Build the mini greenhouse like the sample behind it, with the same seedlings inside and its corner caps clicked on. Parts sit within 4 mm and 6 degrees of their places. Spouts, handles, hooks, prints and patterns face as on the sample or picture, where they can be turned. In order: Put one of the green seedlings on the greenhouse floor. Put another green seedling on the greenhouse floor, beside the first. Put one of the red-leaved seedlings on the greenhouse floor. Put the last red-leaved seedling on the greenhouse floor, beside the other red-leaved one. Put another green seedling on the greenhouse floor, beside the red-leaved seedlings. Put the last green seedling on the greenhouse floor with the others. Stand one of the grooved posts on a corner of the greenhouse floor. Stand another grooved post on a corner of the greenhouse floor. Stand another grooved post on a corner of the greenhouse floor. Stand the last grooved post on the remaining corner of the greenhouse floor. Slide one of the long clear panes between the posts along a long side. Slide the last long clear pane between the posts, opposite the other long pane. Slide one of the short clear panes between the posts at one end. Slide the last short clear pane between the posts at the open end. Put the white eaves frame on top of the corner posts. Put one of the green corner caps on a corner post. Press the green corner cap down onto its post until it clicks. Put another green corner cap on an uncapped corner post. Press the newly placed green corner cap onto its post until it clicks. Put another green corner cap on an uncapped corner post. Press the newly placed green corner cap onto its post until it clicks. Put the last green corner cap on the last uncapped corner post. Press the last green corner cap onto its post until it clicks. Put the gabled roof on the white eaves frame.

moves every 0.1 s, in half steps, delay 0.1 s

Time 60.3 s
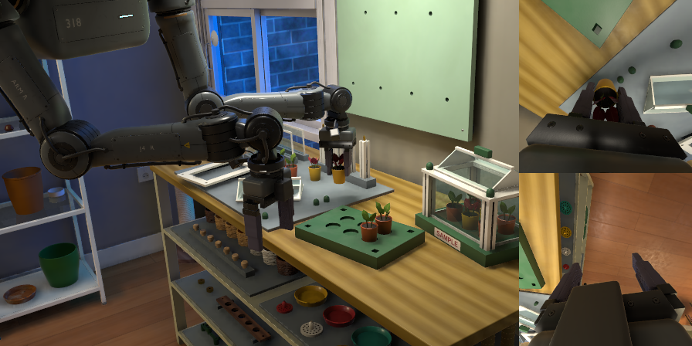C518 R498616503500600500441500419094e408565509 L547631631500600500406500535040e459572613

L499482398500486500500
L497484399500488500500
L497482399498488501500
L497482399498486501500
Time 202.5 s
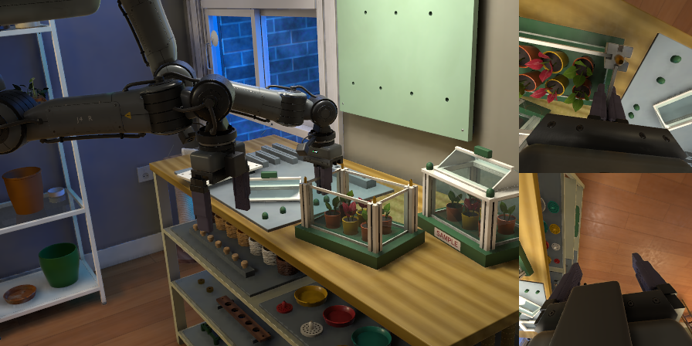C518 R478596486500600500441500419094e388546492 L533632599500600500435500576007e447551592

hold
L500500500500500500510
L500500500500500500508
hold
hold
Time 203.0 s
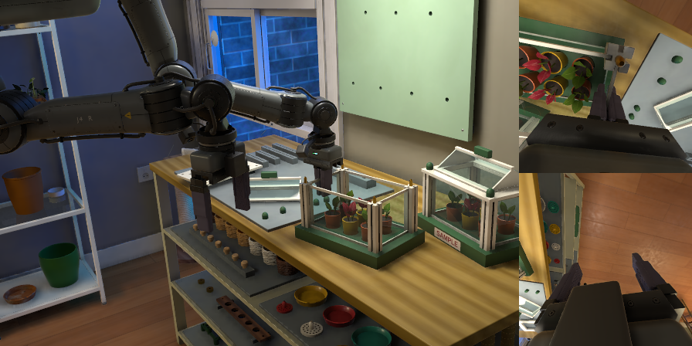C518 R478596486500600500441500419094e388546492 L533632599500600500435500576016e446551592

hold
hold
hold
hold
L500472500
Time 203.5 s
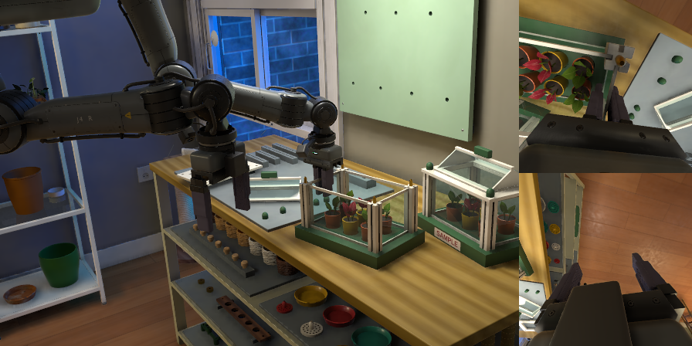C518 R478596486500600500441500419094e388546492 L533632599500600500435500576015e446551592

L500442500
L499422503
L496416506
L484434521
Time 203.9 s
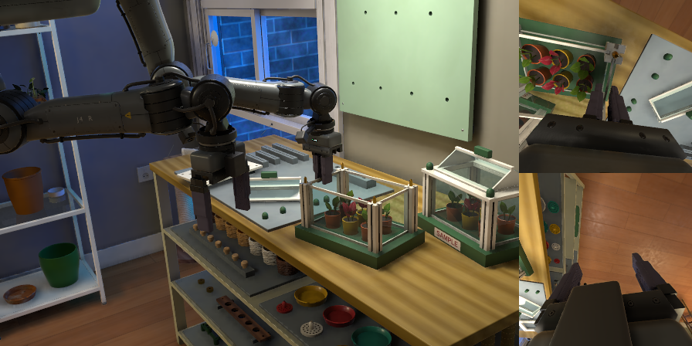C518 R478596486500600500441500419094e388546492 L533619600501600500435500576015e443552594

L468460540498500501537
L452488561
L444508576
L439518581
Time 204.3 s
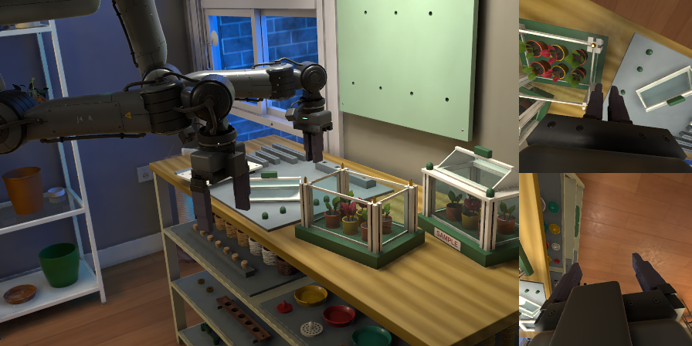C518 R478596486500600500441500419094e388546492 L525611610500600500435501576022e434553595

L439522581
L439524581
L439524581
L440522583
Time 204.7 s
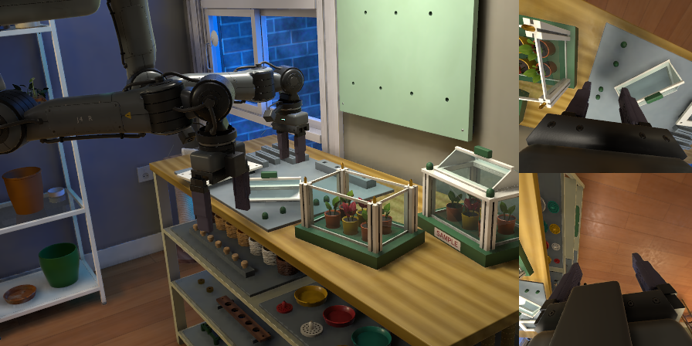C518 R478596486500600500441500419094e388546492 L511616628500600499435501576052e427554593

L439522581
L439524581
L439524581
L441522580
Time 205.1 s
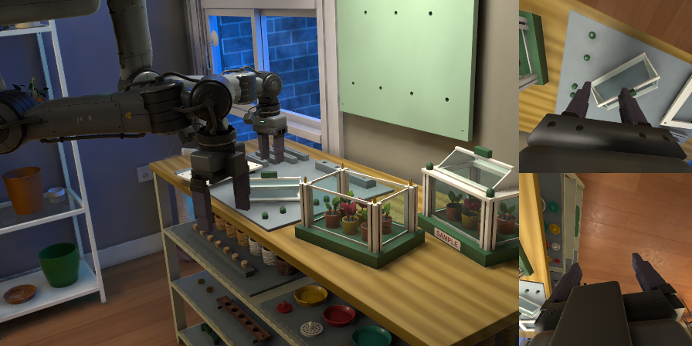C518 R478596486500600500441500419094e388546492 L497622647500600499435501576052e426554593

L441522580
L439522581
L440522583
L440522583
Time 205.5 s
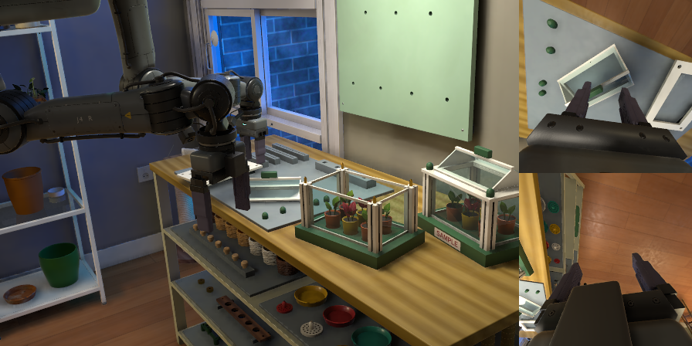C518 R478596486500600500441500419094e388546492 L484627665500600499435501576052e428553597

L439522581e499496547
L439522581e497494553
L439524581e500490555
L443528579
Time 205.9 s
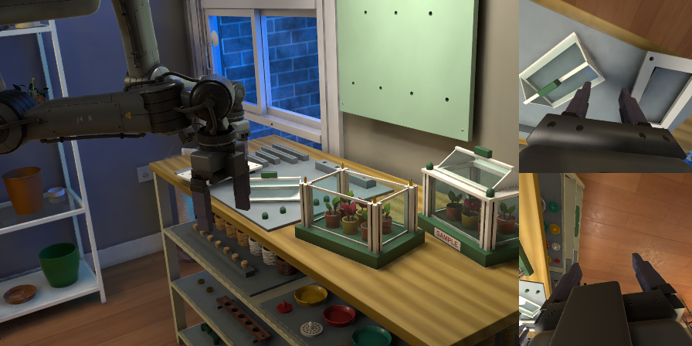C518 R478596486500600500441500419094e388546492 L470632683500600499435501576052e428552609

L445532574
L459536553
L478536528
L491522509
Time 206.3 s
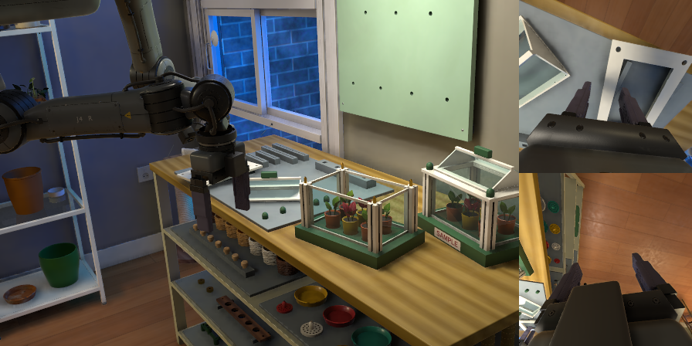C518 R478596486500600500441500419094e388546492 L460639696500600499435501576052e428549621

L496506502
hold
hold
hold
hold
